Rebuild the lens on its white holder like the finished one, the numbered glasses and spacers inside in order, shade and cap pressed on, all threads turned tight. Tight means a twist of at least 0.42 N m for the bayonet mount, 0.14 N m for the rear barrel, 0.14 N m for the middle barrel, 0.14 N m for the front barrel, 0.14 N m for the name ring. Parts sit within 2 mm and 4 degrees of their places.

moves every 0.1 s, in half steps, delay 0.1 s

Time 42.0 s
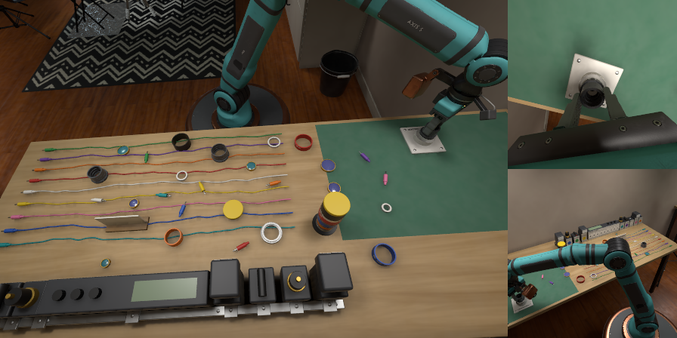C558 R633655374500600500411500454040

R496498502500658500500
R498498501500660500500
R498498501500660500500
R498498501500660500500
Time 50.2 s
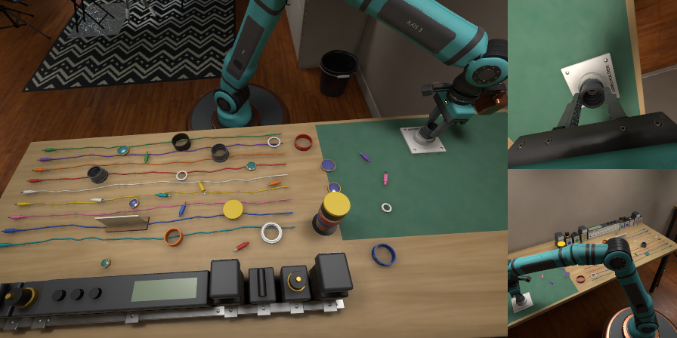C558 R633655374500600500514500599040

R496498502500660500500
R496498502500660500500
R496498502500660500500
R496498502500660500500
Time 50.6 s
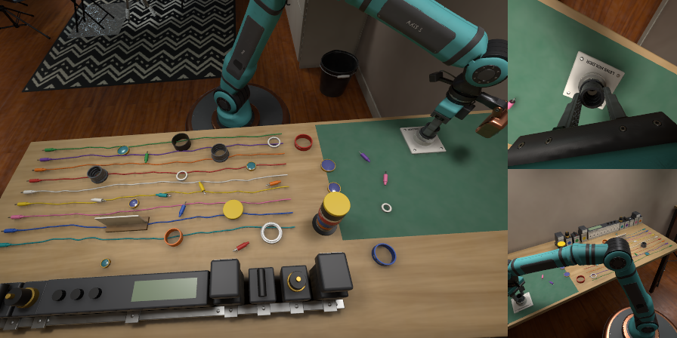C558 R633655374500600500583500556040

R496498502500660500500
R496498502500660500500
R497498504500660500500
R497498504500660500500
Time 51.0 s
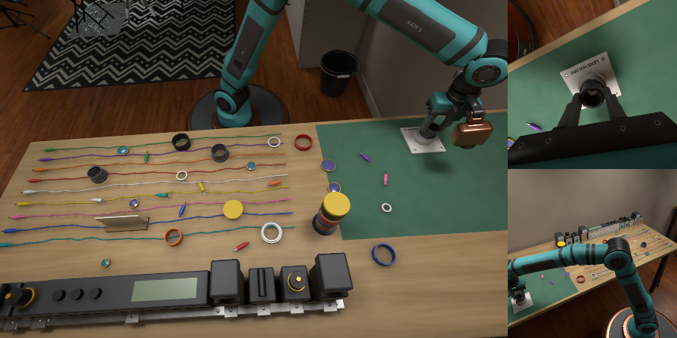C558 R633655374500600500597500475040

R497498504500658500500
R499498503500658500500
R498498501500658500500
R498498501500660500500
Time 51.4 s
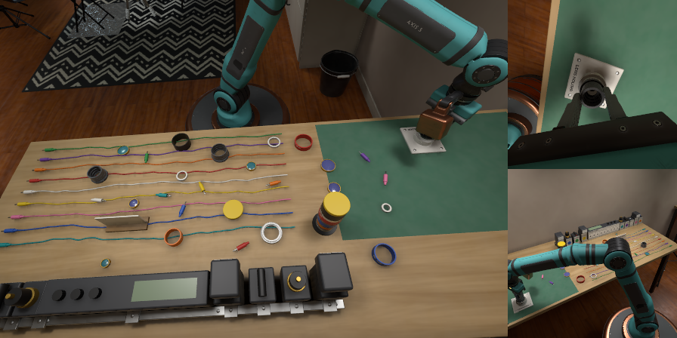C558 R633655374500600499547499412040

R498498501500652500500
R498498501500614500500
hold
R498498501500530500500
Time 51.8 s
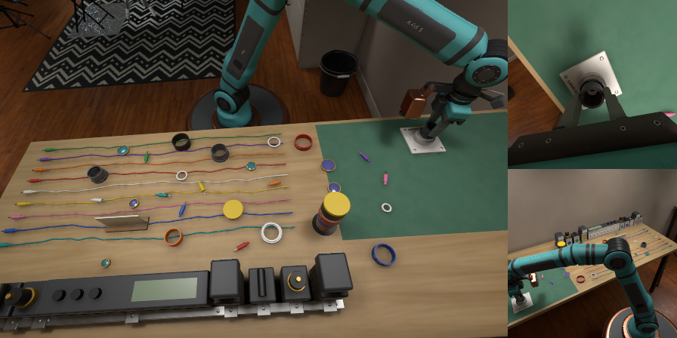C558 R633655374500600500475500403040

hold
hold
hold
hold
R498498501500458500510
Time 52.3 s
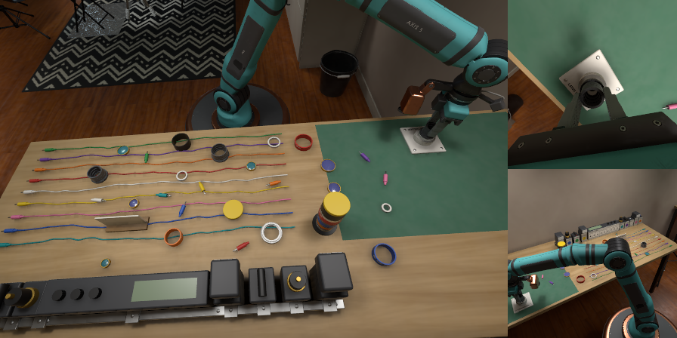C558 R633655374500600500468500405040

R498498501500418500508
R498498501500382500500
R499496503500368500500
R497496504500362500500
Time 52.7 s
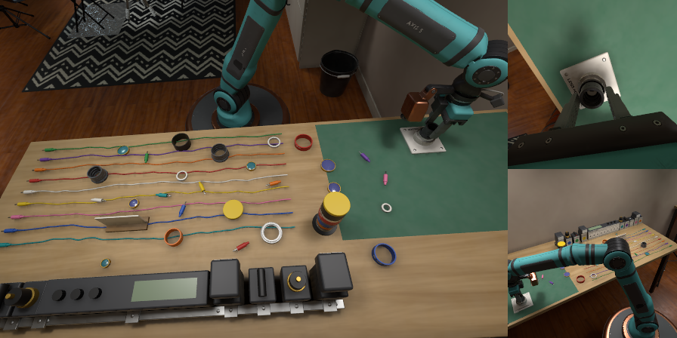C558 R633656374500600500498500400048

R499496503500360500500
R499496503499360498500
R498496501499360498500
R498496501499360498500
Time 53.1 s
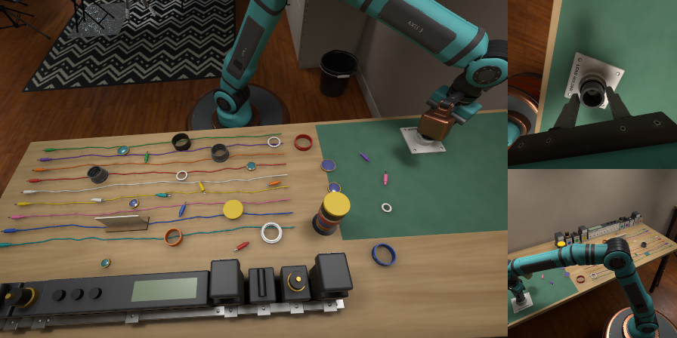C558 R633656374500600500565500424048

R496496502500360500500
R498496501500360500500
R499496503500358500500
R499496503500358500500
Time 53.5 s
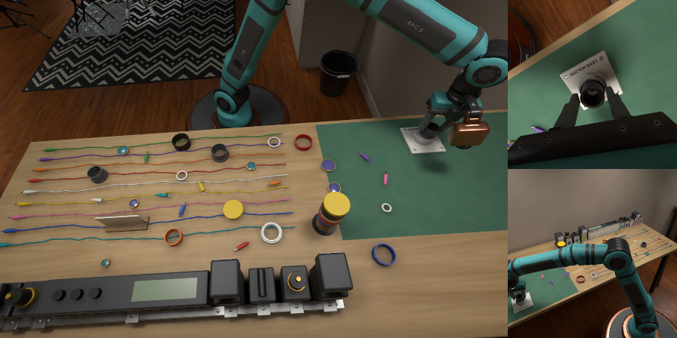C558 R633655374500600500599500487048

R499498503499366498500
R498498501499400498500
hold
R496496502
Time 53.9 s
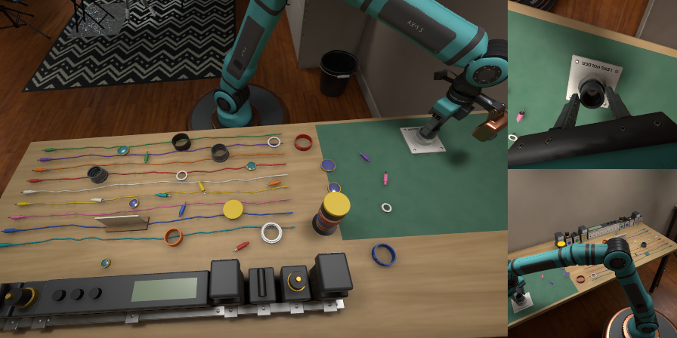C558 R633656374500600500584500554048

hold
hold
hold
R498498501500544500483
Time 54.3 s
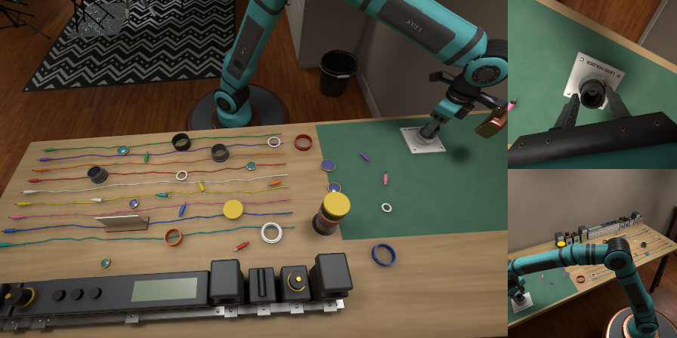C558 R633655374500600499577500563048

R498498501500590500500
R498496501500630500500
R498498501500646500500
R498498501500652500500
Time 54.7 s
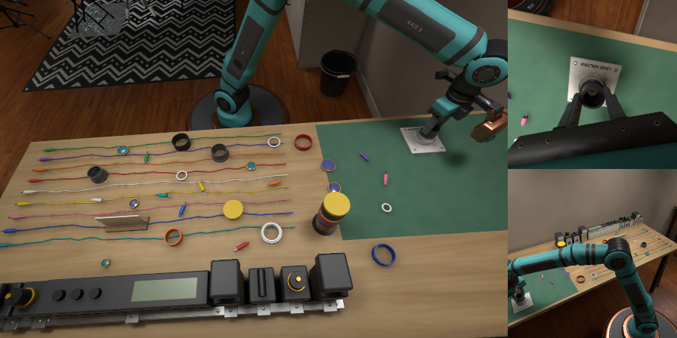C558 R633655374500600500594500534040

R498498501500654500500
R498498501500656500500
R498498501500648500500
R498498501500610500500
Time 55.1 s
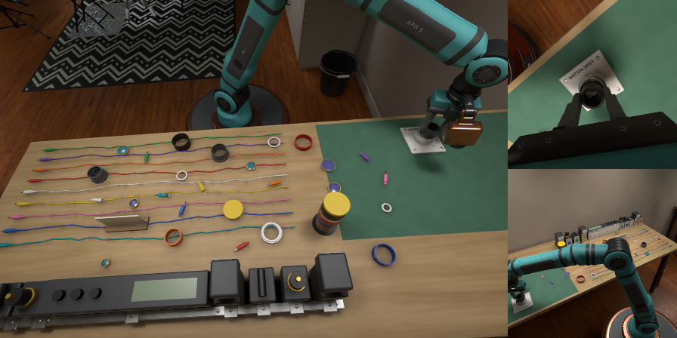C558 R633656374500600500590500456040

R498498501500566500500
hold
hold
hold
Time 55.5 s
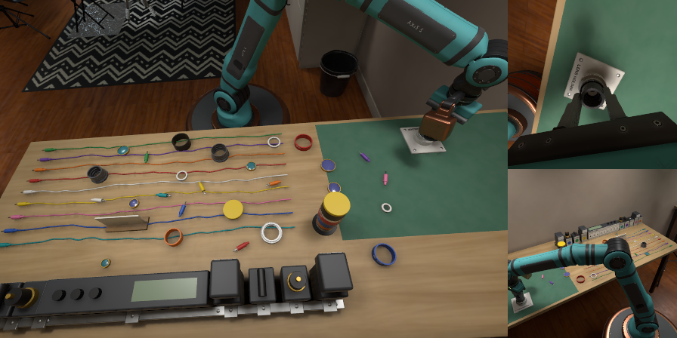C558 R633656374500600500560500420040

R496496500
R496496500500508500500
R496498500500546500500
R496498500500584500500
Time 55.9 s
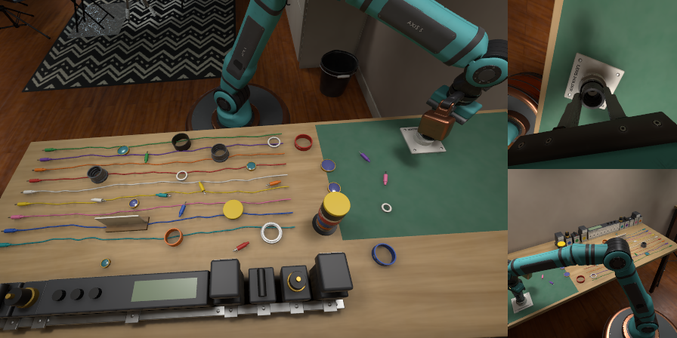C558 R633656374500600500558500419040

R496498502500582500500
R496498502500556500500
hold
hold
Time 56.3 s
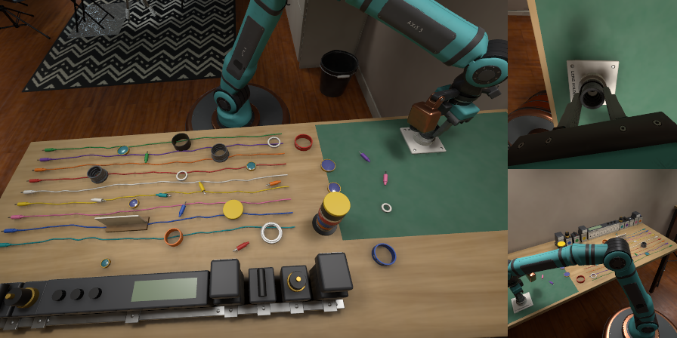C558 R633656374500600500525500403040

hold
hold
R496498500500546500500
R496498500500584500500
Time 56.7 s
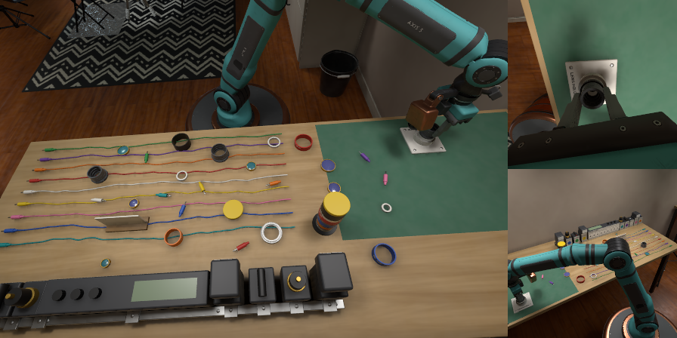C558 R633656374500600500521500402040

R496498502500586500500
R496498502500558500500
hold
hold
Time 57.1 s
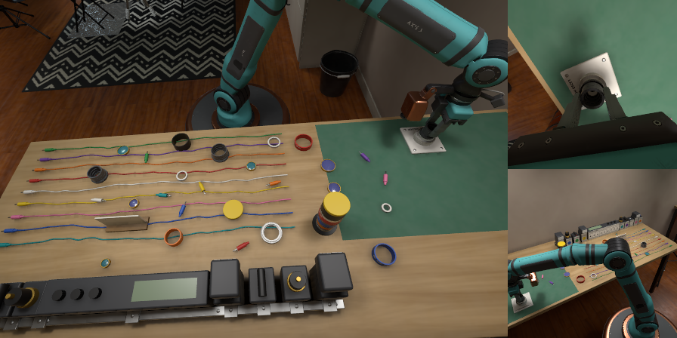C558 R633656374500600500484500401040

hold
hold
R498496501500500500500
hold
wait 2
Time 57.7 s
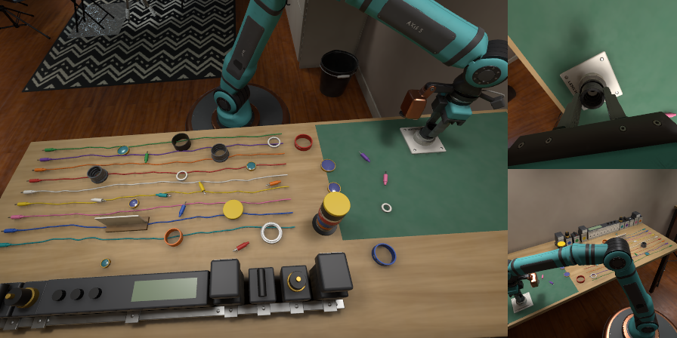C558 R633656374500600500480500402040

R496496502498464501510
R496498502498430501508
R496498502498398501500
R496498502500384500500
R498496501500380500500
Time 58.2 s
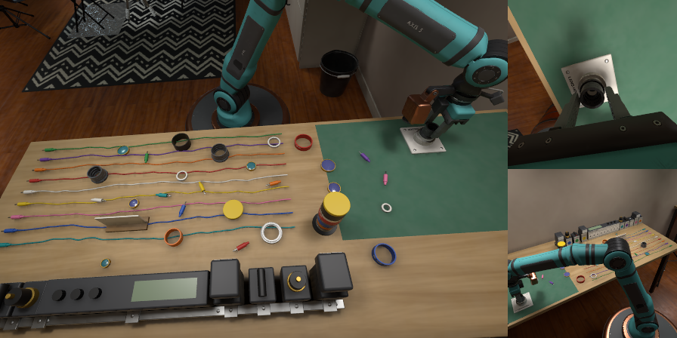C558 R633656374500600500506500400048

R498496501500378500500
R499496503500378500500
R499498503500382500500
R499498503499412498500
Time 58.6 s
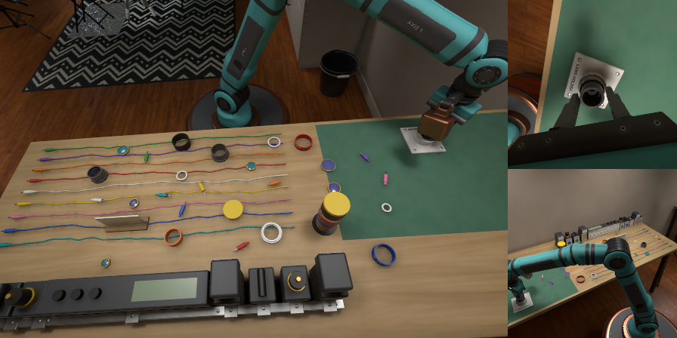C558 R633656374500600500564500423048

hold
R496496502
hold
hold
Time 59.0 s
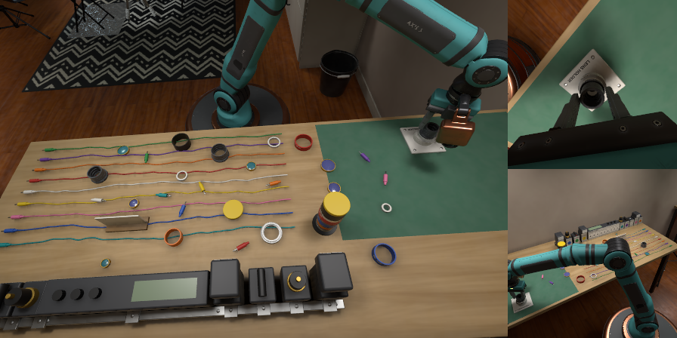C558 R633656374500600500588500453048

R498496501500500500500
R498496501500506500460
R499496503500534500460
R499498503500568500460
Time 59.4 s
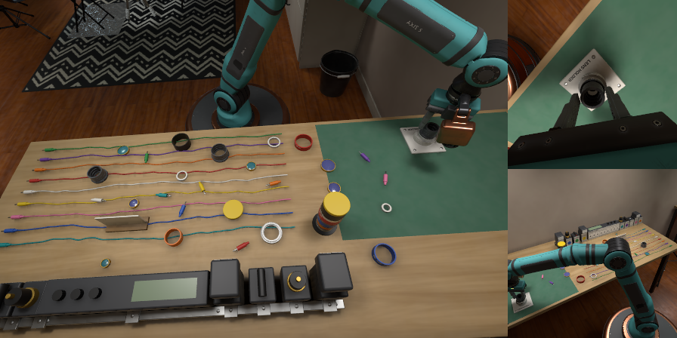C558 R633656374500600500588500453047

R499498503500598500490
R499498503500608500490
R498498501500584500490
R498496501500552500500
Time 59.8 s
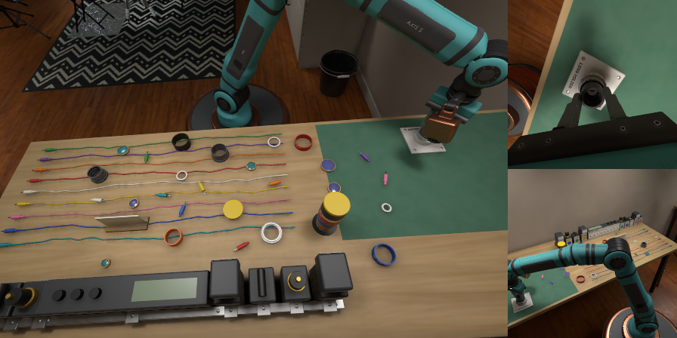C558 R633656374500600500563500422041

hold
hold
hold
hold
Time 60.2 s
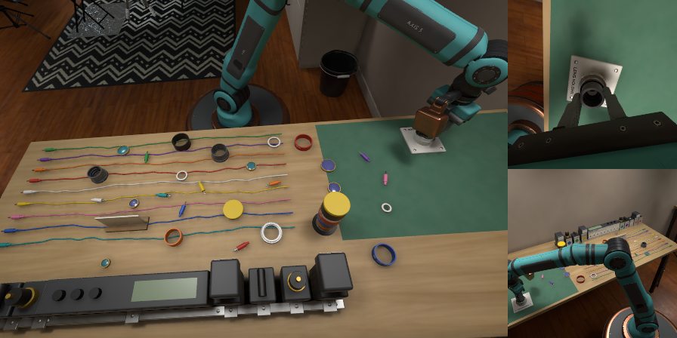C558 R633656374500600500545500411040

hold
hold
R498496501500502500510
R498496501500502500509
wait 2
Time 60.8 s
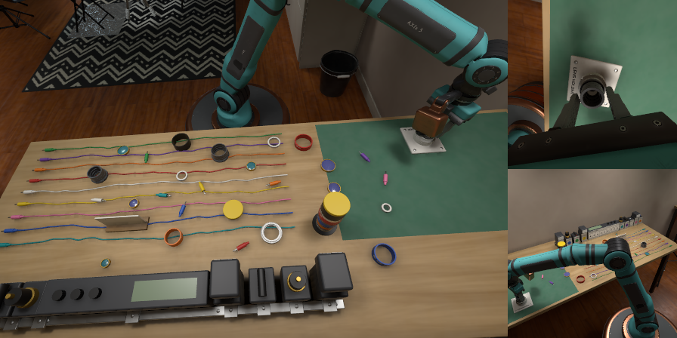C558 R633656374500600500545500410049

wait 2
R497482504500500500513
R496466502
R494438501
R487418498500502500500
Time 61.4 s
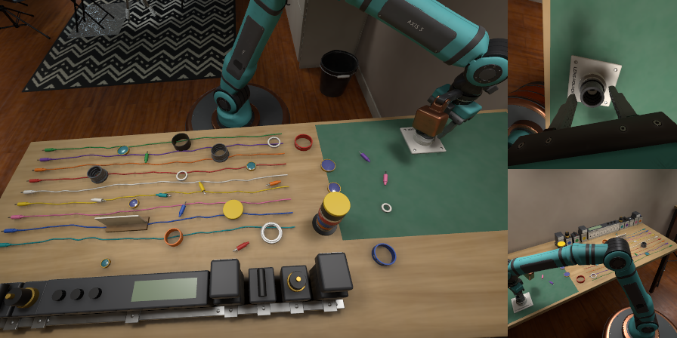C558 R633654374500600500544500410062

R472418490500506500500
R452430483500510500500
R422456469500514500500
R397478460500516500500
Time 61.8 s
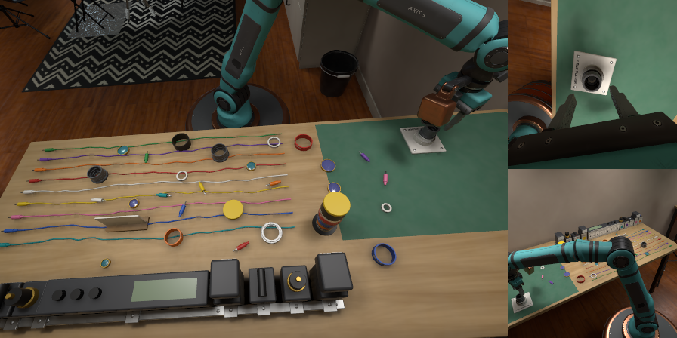C558 R630643373500600500542500409062

R374494452500520500500
R362504447500520500500
R356506443500522500500
R353508443498522501500
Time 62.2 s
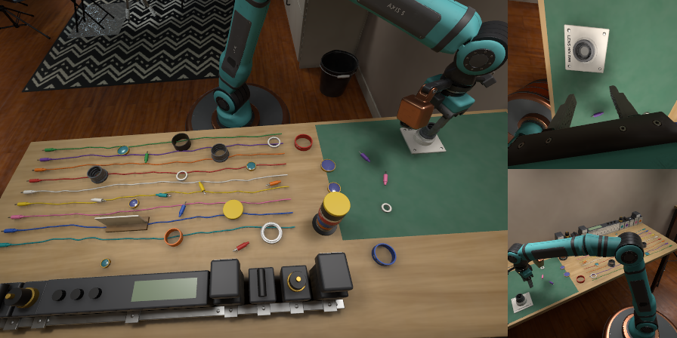C558 R613641366500600500533500406062

R352508444498522501500
R352508444498522501500
R352510444498522501500
R352510444500522500500
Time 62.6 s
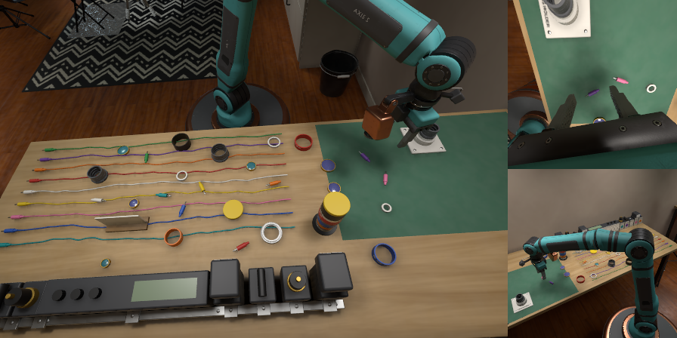C558 R591643358500600500522500403062

R352510441500522500500
R352508441500522500500
R352508441499522503500
R352508444499522503500
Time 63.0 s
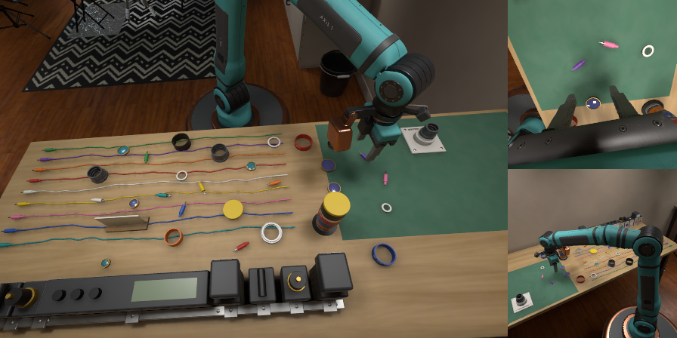C558 R569645349501600500511500401062

R352508444499522503500
R352510444498522501500
R353508443498522501500
R352508441498522501500
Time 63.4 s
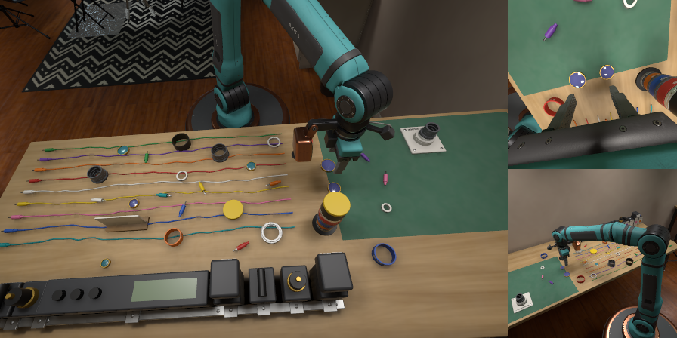C558 R547646340500600501499501400062

R352510441498522501500
R352510441498522501500
R351510442499522503500
R351510442501522502500
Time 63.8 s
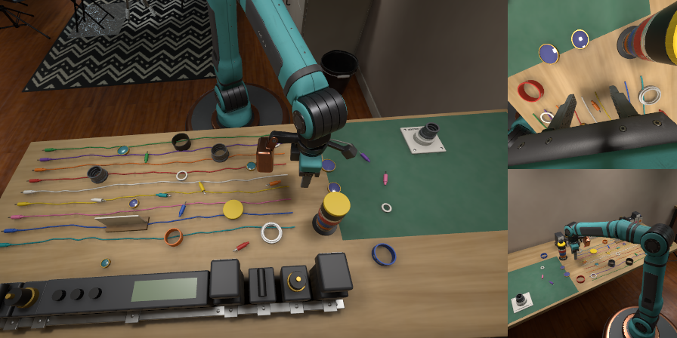C558 R524648332501600500488500401062

R351510442501522502500
R352510441500522500500
R352508441498522501500
R352508441498522501500
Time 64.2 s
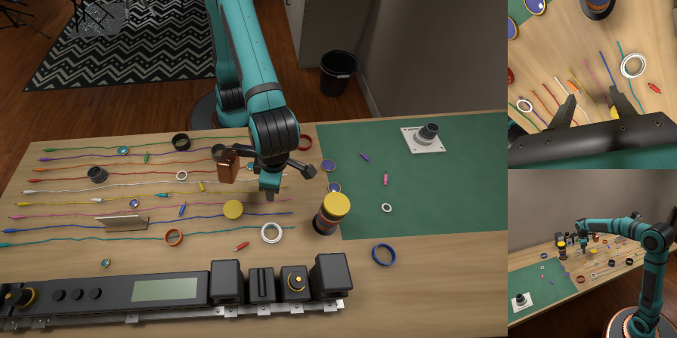C558 R502650323501600501476501403062

R352508441499522503500
R352510441499522503500
R352510441499522503500
R352510441498522501500
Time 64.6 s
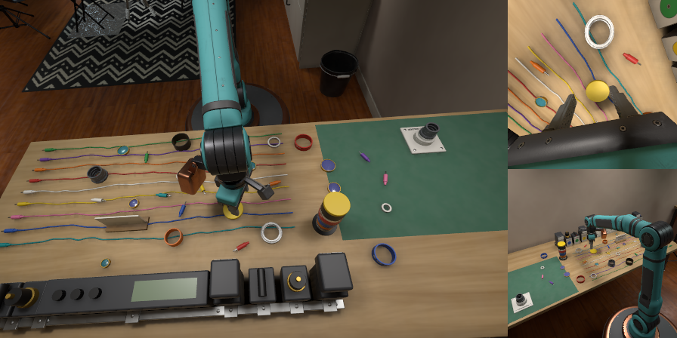C558 R480652315501600500465500406062

R352508441498522501500
R354510440498522501500
R358512443501522502500
R367514447501520502500
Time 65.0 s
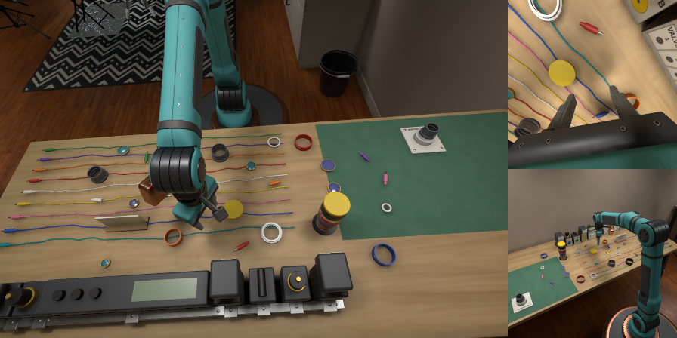C558 R458653306501600500455500411062

R388522456501516502500
R413530465498512501500
R442532477498508501500
R468530488
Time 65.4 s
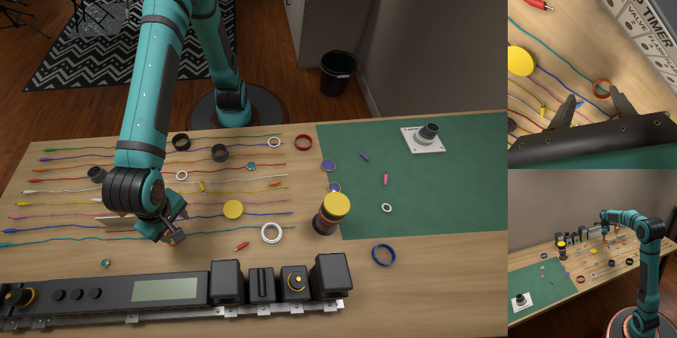C558 R439657299501600500446501416062

R486520496
hold
hold
hold
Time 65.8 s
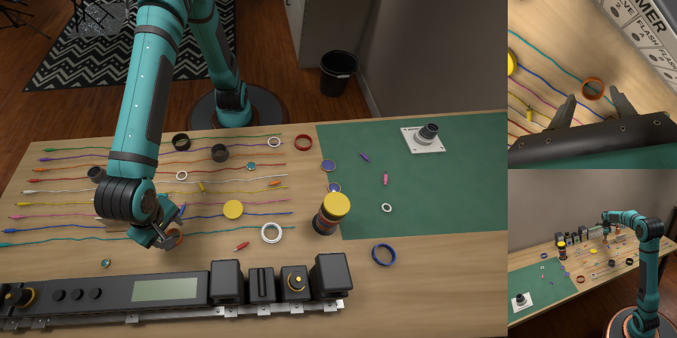C558 R435661297500600500445500417062

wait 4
R503498501
hold
hold
R503506501
R503516501
R500530500
